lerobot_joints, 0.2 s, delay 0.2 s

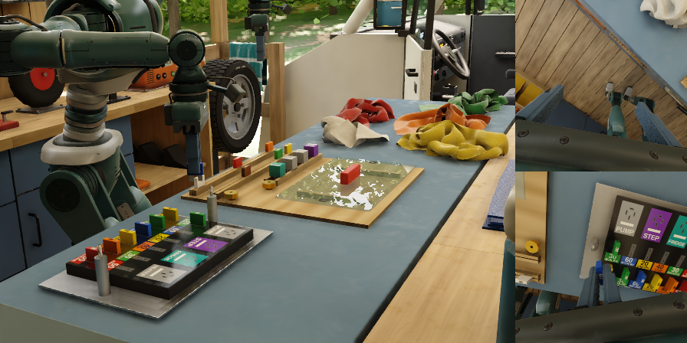R joints 92 101 -95 110 -91 88 10, 310 -510 128, 0 1 -100, -2 -100 -1, 8. L joints -30 126 30 110 118 -76 34, 411 325 234, 0 0 -100, 0 -100 0, 110. Torso joints 435. Base. Camera 468 -1590 435, -4 96 -29, 100 3 -3
{"right_j1.pos": 92.3, "right_j2.pos": 101.1, "right_j3.pos": -94.5, "right_j4.pos": 109.6, "right_j5.pos": -90.7, "right_j6.pos": 87.7, "right_j7.pos": 9.6, "right_grip.pos": 7, "left_j1.pos": -29.7, "left_j2.pos": 125.6, "left_j3.pos": 29.8, "left_j4.pos": 109.5, "left_j5.pos": 117.7, "left_j6.pos": -75.9, "left_j7.pos": 34.1, "left_grip.pos": 100, "t1.pos": 435.4, "forward.pos": 0.0, "left.pos": 0.0, "turn_left.pos": 0.0}

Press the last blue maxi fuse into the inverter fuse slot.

{"right_j1.pos": 88.8, "right_j2.pos": 102.7, "right_j3.pos": -97.1, "right_j4.pos": 100.2, "right_j5.pos": -90.9, "right_j6.pos": 81.5, "right_j7.pos": 15.6, "right_grip.pos": 0, "left_j1.pos": -29.7, "left_j2.pos": 125.6, "left_j3.pos": 29.8, "left_j4.pos": 109.5, "left_j5.pos": 117.7, "left_j6.pos": -75.9, "left_j7.pos": 34.1, "left_grip.pos": 100, "t1.pos": 435.4, "forward.pos": -0.2, "left.pos": -0.1, "turn_left.pos": 0.0}
